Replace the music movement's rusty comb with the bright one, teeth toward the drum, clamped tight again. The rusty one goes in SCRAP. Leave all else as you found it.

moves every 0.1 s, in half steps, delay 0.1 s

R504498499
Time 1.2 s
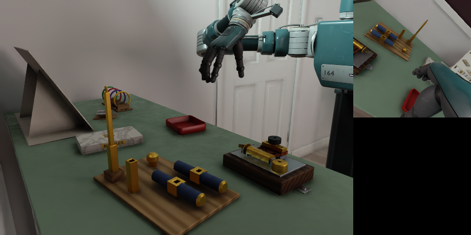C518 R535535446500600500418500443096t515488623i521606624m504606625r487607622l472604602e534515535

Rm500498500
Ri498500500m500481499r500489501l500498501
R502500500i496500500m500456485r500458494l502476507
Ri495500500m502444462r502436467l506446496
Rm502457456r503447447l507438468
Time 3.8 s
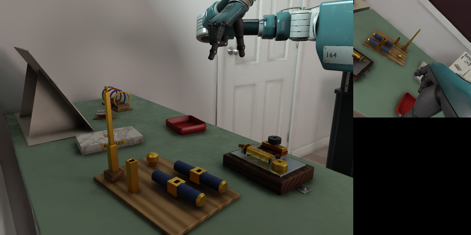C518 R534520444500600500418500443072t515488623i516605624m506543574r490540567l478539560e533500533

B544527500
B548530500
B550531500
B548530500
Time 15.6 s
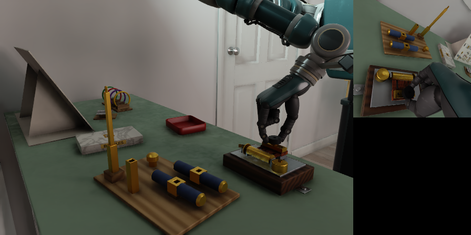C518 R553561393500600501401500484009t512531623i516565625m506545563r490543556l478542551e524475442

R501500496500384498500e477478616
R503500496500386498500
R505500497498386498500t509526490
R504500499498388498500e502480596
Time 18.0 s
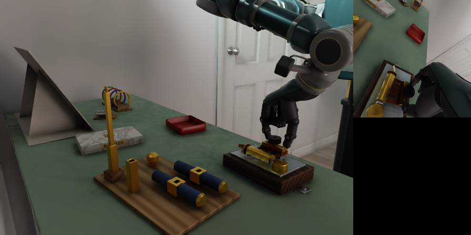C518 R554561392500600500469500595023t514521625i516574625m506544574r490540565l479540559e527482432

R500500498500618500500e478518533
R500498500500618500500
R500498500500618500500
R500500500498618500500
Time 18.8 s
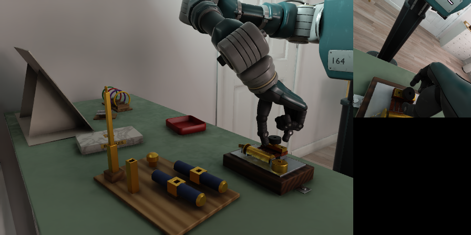C518 R553561392500600501597500522023t514521625i516574625m506544574r490540566l478539560e517488454

R502500500498618502500
R502500502498614502500t500503500i499499500
R502498500498594502500t500508500i499493500
R504498501498570500500t501510500i500489500
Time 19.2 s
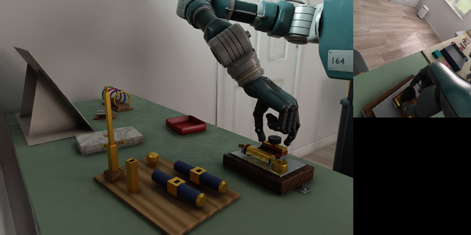C518 R553561392500600501583501444021t515522625i515573625m506544574r490540566l478539560e515482474

R504498499498538500500t500505500
R504500501t500499500i500495500
Rt502510497i501492498m500500499l501500499
Rt503522493i503482494m500500497r500500497l501501498
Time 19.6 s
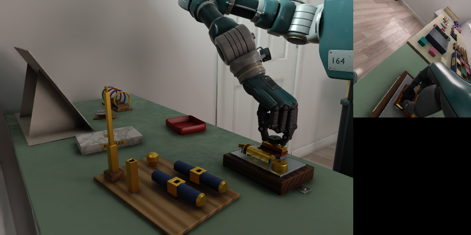C518 R553561392500600500568500426014t514526625i515566626m506544574r490540566l478539560e517476478

R504500501500500500500t504532488i505473488l501501497
Rt504530489m500500497r500500497
R504500501500490500500t504527490i504475490m500500497r500500497l501500498
R504500501502468502500t504525492i502478492m500500497r500500497l500500498
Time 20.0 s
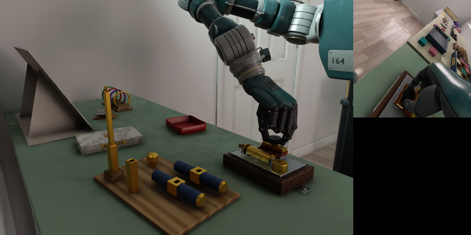C518 R553561392501600500568500427010t514528624i517564625m507544571r490540563l479540557e517476478

R504500501502440502500t504523492i501479492m500500497l500500498
R506500501502412500500t505522493i501480493m500500497r500500497l500500498
R504500499500394498500t504521493i503481493m500500497l500501498
R506500499500388498500t503521494i503481494m500500497r500501497l500501498
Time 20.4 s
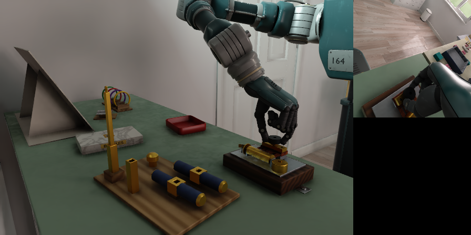C518 R553561392500600500594500465011t515529624i515565625m507544567r490540560l479540554e515484473

R506500501500386500500t502520494i503482494m500500497l500501498
R506500501502386502500l500501498
R506500501502386502500e524502403
R506500503502388500500t500520494m500501499r500501499l500501499
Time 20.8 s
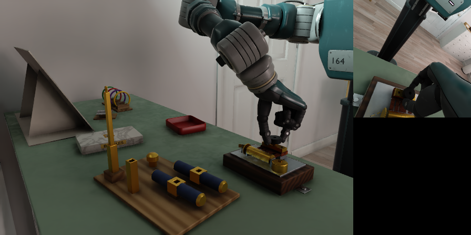C518 R553561392500600500590500543011t517528624i515565625m507544564r490541557l478541552e516490455

R504500503502388500500
R504500503502386502500i503483495
R504500501500386502500r499501499e530484440
R504500501500386502500
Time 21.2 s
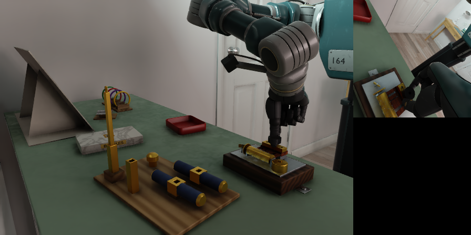C518 R553561392501600500533499594011t517528624i515565625m507545563r490542556l478542551e522489440

R504502501500386502500
R502502500500386502500
R502502500500386502500t498518494i503481494r500501500
R502502498500386502500e508468499
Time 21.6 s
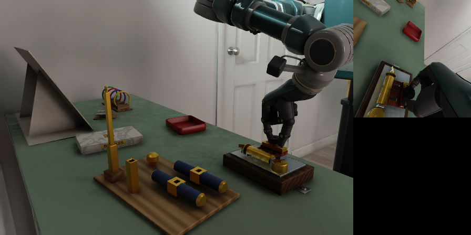C518 R553561392501600501456500590011t517529624i515566626m507545563r490543556l478542551e526485433

R502502498500386502500
R502502498500386502500
R502502498498386500500
R502500498498386500500
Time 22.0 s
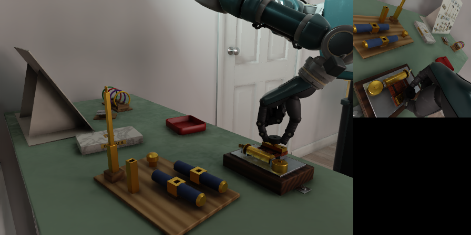C518 R553561392500600501405499532010t515530624i516566626m507545563r490543556l478542551e526479435

R502502498498386500500
R502502498498386500500e477472588
R502500498500386500500t502515496i502482494
R502500498500386500500t503518495i503481493
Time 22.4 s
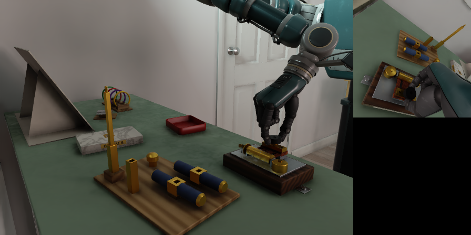C518 R553561392500600501410500456011t513529624i516566626m507545563r490543556l478542551e522473449

R502502498500386498500e484486619
R502500498500386498500i503482494
R504500501498394500500
R504500501498410500500e502490559
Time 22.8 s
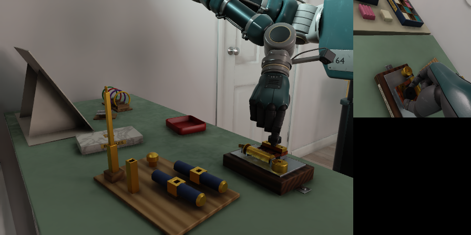C518 R553561392500600502469501405011t514528624i516565625m507545563r490543556l478542551e519469470

R504500499498440500500t501511497i501490497e498508538
R504500499498480498500t500501500i501499500e489532529
R504500501500522498500t500499500i501501500
R504500501502562500500t500499500i501502500
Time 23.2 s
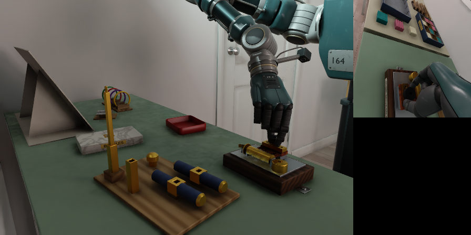C518 R553561392500600500500500400013t514527624i515566625m507545563r490543556l478542551e519470479

R504502499500590502500t500498500i500501500
R504500499500608502500t500497500i500501500
R504500499500616502500t501493500i500506500m500499504r500499502l500499501
R504498499500618502500t501494500m500498507r500498506l501498505e515514373
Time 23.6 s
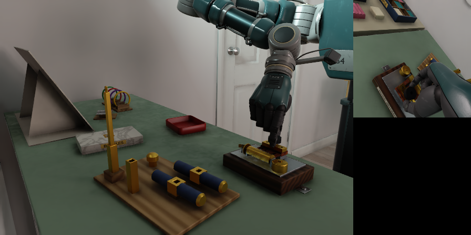C518 R553561392501600501441501419016t514525624i516568625m507545563r490543556l478542551e516480471

R504498499500620502500t501496500m500498508r500499504l500499504e525502374
R504498499500620502500i499501500m500500506r500498506l501498506
R504498501502620502500m499501504r500499505e535508400
R504500501502620502500m499501503e536494417
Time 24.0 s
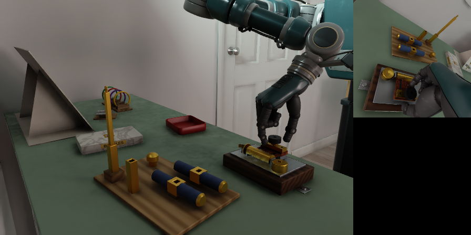C518 R553561392501600500401501489023t515520624i515574625m507543572r490541562l478539557e520482447

R504498501502620502500l500500502e538480431
R504498499502620500500r500500501e533480449
R502496498500618500500
R502498498500618500500
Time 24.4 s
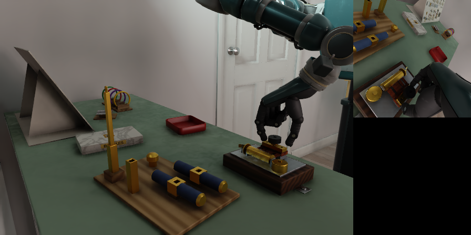C518 R553561392500600500426500567024t515520624i515574625m506544574r490540565l478539559e527480433

R502500500500618500500e491526503
R502500500500618500500l501500500
R502498500500618500500
R502500500500618500500
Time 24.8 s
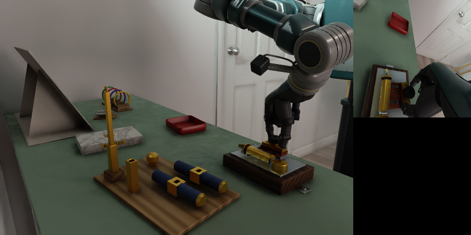C518 R553561392500600500499500600024t515520624i515574625m506544574r490540566l479539559e526484433

R500500500500618500500
R500500500500618500500
R500498500500618500500
R502498502500618500500
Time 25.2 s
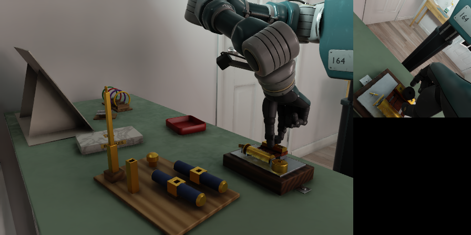C518 R553561392500600501574499568024t515520624i515574625m506544574r490540566l479539559e520488444

R502500502498618500500
R502500500498618502500
R502498500498616502500
R502498500500616502500
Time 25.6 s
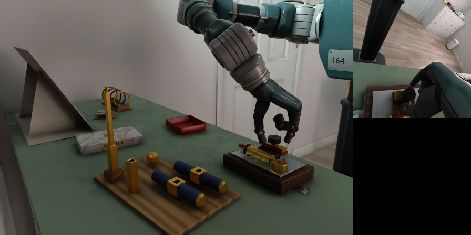C518 R553561392500600501600500491024t515520624i515574625m506544574r490540566l479539559e515488463

R502498500498606500500t500505500i500495500
R502498498498584500500t500511500i500489500
R504500499498554500500t500503500i500497500
R504500499t501509498i501491498m500500499r500500499l500500499
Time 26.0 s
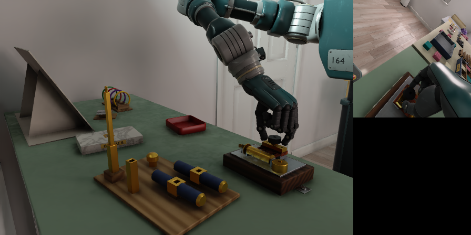C518 R553561392501600501572500431014t515526625i515568626m506544574r490540566l479539559e516480478

R504500501500506502500t500502499i500497499m500500501r500500501l500500501
Rt501510498i501490498m500500499r500500499l500500499
Rt501516496i502484496m500500497r500500497l500500497
R504498501500500500500t502519495i503481494r500500497l501500497
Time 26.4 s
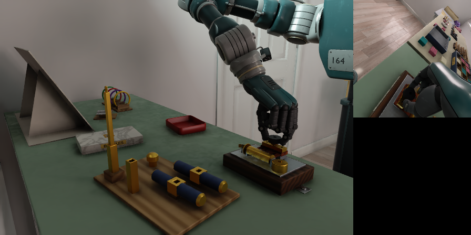C518 R553561392500600501568500426012t515527624i515565625m506544573r490540565l479539559e517476478

R504500501500490500500m500500497r500500497l501501497
R504500501500468500500m500500497r500500497l501501498
R504500501500440500500m500500497l501501498
R504500499502412500500m500500497r500500497l500500498
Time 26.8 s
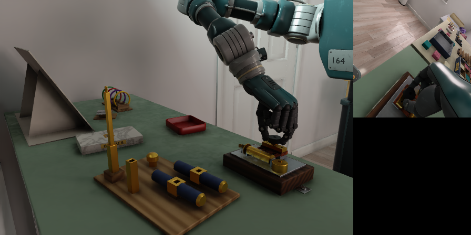C518 R553561392500600500577500437011t515528624i516565625m506544569r490540561l479540555e516479478

R504500499502394500500
R504500499500388500500m500500497r500501497l500500498e503528409
R506500501500386500500
R506500501502386500500
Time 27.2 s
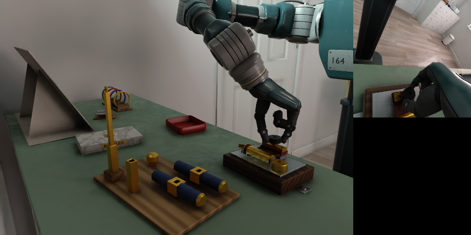C518 R553561392500600500600500504011t515528624i516564625m506544566r490541558l479540553e515488465

R504500501502386500500m500501498r500501498l500501499
R504500501502386500500
R504500501500386502500
R504500501500388502500e532486428
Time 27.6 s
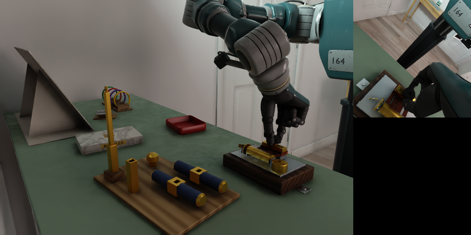C518 R553561392501600500567499574012t516528624i516564625m506545563r490542557l478541552e519490447

R504500501500388502500t500519494m500500499r499501499l500501499
R504502501502386502500
R504502499500386502500
R504500499500386502500e525460472
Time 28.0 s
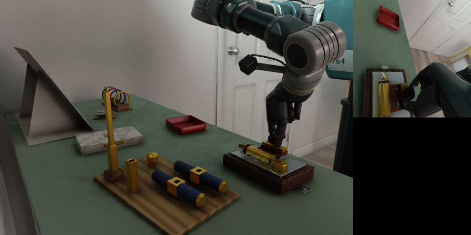C518 R553561392501600501494499600011t517528624i516564625m506545563r490542556l478542551e524487435

R504500499500386502500t499517495r500501500e523444484
R504500499500386502500
R502502498498386502500e504462513
R502502498498386500500
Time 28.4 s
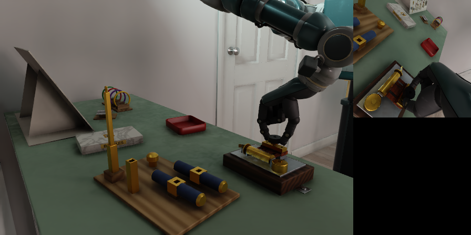C518 R553561392500600501425499566011t516529624i516566625m506545562r490543556l478542551e528479432

R502500498500386500500e483482544
R502502498500386500500
R502502498498386500500
R504500499498386500500
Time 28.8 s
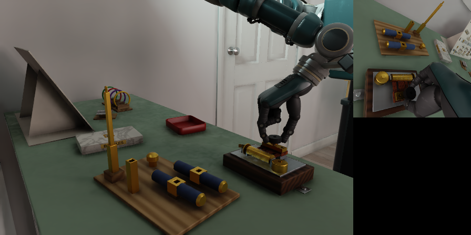C518 R553561392500600502400500494011t514529624i515566625m506545562r490543556l478542551e525474440

R502500498498386500500e475478605
R502502498498384500500
R502500498500386500500
R502500500500386500500e495482607
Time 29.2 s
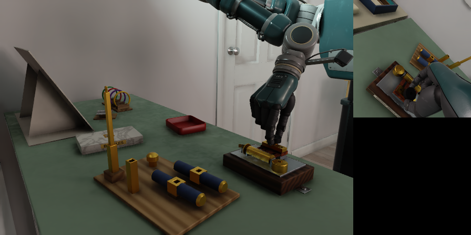C518 R553561392500600501435500424011t513528624i515565625m506545562r490543556l478542551e521470459

R502500500500394498500e505478582
R504500501500410498500e505486558
R504500499498440498500t501510498i501490498e498506536
R504500499498480500500t500501500i500499500e487530528
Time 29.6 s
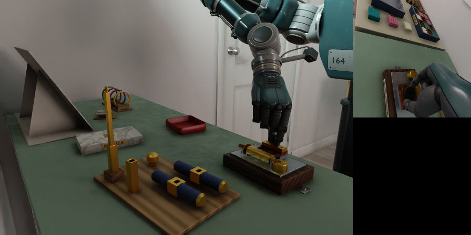C518 R553561392500600501497501400011t514528624i516565625m506545562r490543556l478542551e520466475

R504500501500522500500t500499500i500501500
R504502501500560500500t500499500i500502500
R504502501500590500500t500498500i500502500
R504500499500608500500t500497500i500502500
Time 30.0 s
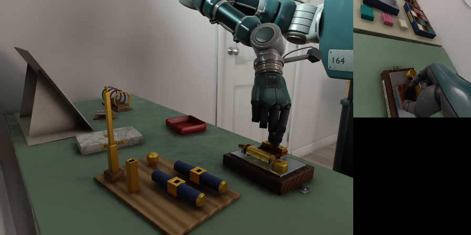C518 R553561392500600501476501403015t513526624i515567625m506545562r490543556l478542551e518474478

R504498499500616502500t501494500i500505500m500499504r500499502l500499501e502520389
R504498499500618502500t501495500i500506500m500498507r500498506l501498505
R504498499500618502500i500504500m500498508r500499504l500498504e527502375
R504500499502620502500t501499500m500500506r500498506l501498504
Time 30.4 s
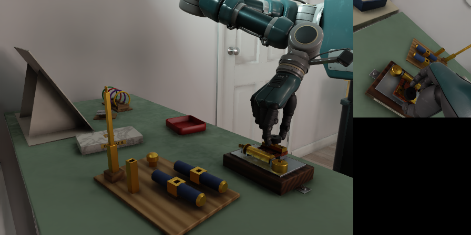C518 R553561392501600500413501450022t514521624i515573625m506543567r490542559l478540554e517480459

R504500501502620502500m500501505r500499505l501499504e537502397
R506500501502620500500l501499504e536502417
R504498501502618500500l500500503e533492436
R504498499502618500500m500500501r500500501e526496454
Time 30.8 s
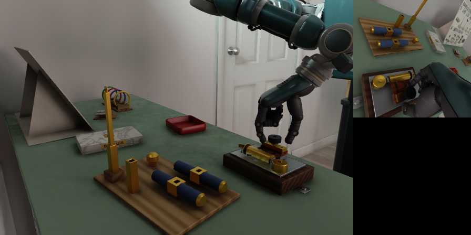C518 R553561392500600500405500531023t515520624i515573625m506544573r490540565l479539558e524481439

R502498498500618502500m500500501r500500501e522490467
R502498498500620500500
R502498498500618500500e496516499
R502500500500618500500
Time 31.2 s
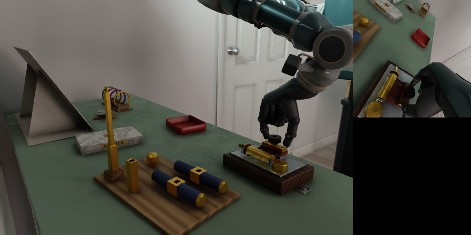C518 R553561392500600500459500591023t515520624i515573625m506543574r490540566l478539559e528480432

R502500500500618500500
R502498500500618500500
R502500500500618500500e471512554
R500500502498618500500e466514569
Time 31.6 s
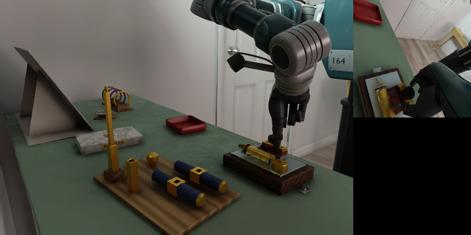C518 R553561392500600501540499592023t515520624i515573625m506543574r490540566l478539559e524485437

R500498500498618500500
R502498500498616500500
R502500500500618500500
R502500500500618500500
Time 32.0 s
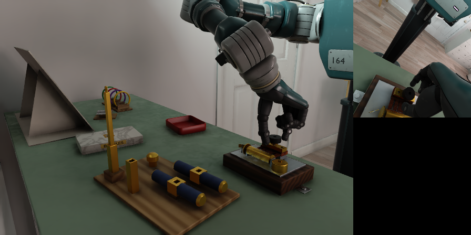C518 R553561392500600501595500532023t515520624i515573625m506543574r490540566l478539559e518486452

R500500500498618500500
R502500502498616502500
R502498500498606502500t500505500i500495500
R504498501498582502500t500511500i500490500
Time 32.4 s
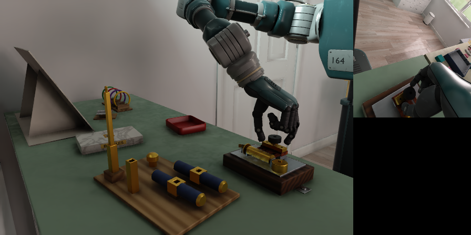C518 R553561392500600501588500452023t515520624i515573625m506543574r490540566l478539559e515483472

R504498499498554500500t500503500i500497500
R504500501500526500500t501509498i501492498m500500498r500500498l501500499
Rt502514496i502487496m500500497r500500497l501500497
Rt502519495i502483495
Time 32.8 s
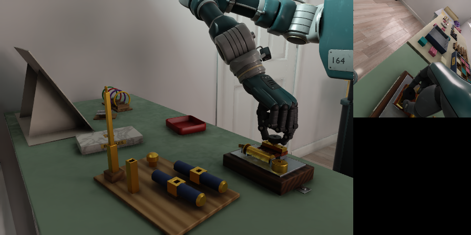C518 R553561392500600501567500426013t515527624i516566625m506544573r490541565l479539559e518474477

Rt502517495m500500497r500500497
R504498501t502517495i502484495m500500497r500500497l501501498
R504498501500496500500m500500497l501501498
R504498499500478500500m500500497r500500497l501501498
R504500499500456500500m500500497l500500498
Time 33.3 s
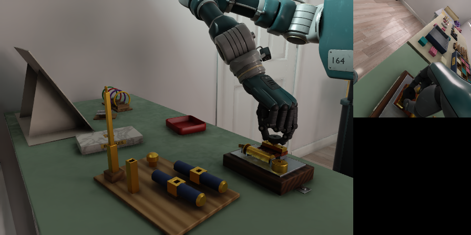C518 R553561392500600501568500427011t514528624i516565625m506544569r490540561l479540555e517474477

R504500499500426500500
R504500499500402500500t501514496i502486496m500500497r500501497l500500498
R506500499500390500500t500508498i501492498m500500497
R506500499500386500500t500507498i501493498l500501498e507520406
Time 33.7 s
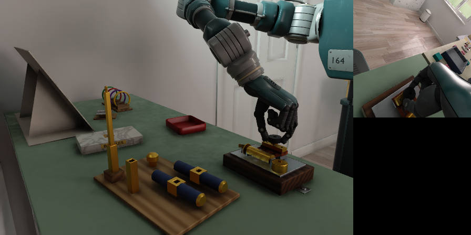C518 R553561392500600500594500465011t515528624i516565625m506544566r490540559l479540553e515484471

R506500501502386500500t500510498i501491498m500501498r500501499
R506498501502386502500t500512497i501489497r500501499l500501499
R506500501502386502500t500515496i502488497l500501499
R504500501502386502500t499517495i502486496r499501499
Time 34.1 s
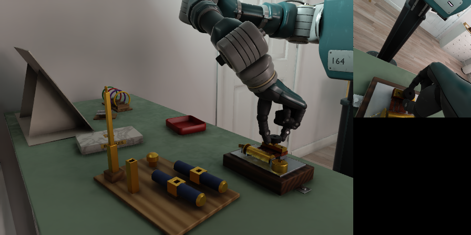C518 R553561392500600500591500543012t516527624i515565625m506544563r490542557l478541551e517487453

R504500501502388502500t499519494i502485495
R504500501500388502500i502485495
R504500501500386502500t499518495e529482448
R504500499502386502500
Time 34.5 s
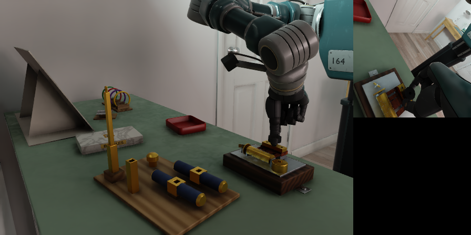C518 R553561392501600500534500594012t516528624i515565625m506545563r490543556l478542551e523487438

R504500499502386502500
R504500499500386502500
R504500501500386502500t498515495i503482494
R504500501500386502500e505468507
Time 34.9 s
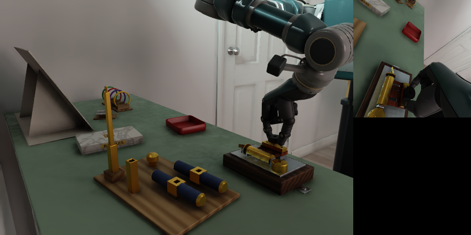C518 R553561392501600501457500590011t517530624i515566625m506545563r489543556l478542551e527483432

R502500498500386500500
R502500498498386500500
R502502498498386500500
R502500498498386500500e481466564
